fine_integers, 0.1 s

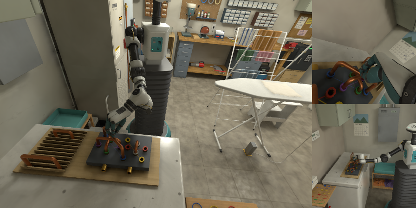R 702 -326 147, 23 -34 -91, 48 -78 41, 0, tips 15 42 123, 24 50 126, 7 53 125, -10 41 64, -21 40 57. Base. Camera 1182 -259 695, -77 21 -61, 20 98 8
70161,-32590,14726,26304,7469,1819,0,1474,4183,12347,2361,4960,12552,672,5349,12487,-1001,4075,6377,-2129,3966,5741,0,0,0

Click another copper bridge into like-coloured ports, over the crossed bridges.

70427,-32647,14301,26365,7504,1751,0,1598,4620,12256,2213,4507,12428,648,5061,12406,-1009,4090,6372,-2060,3959,5724,0,0,0
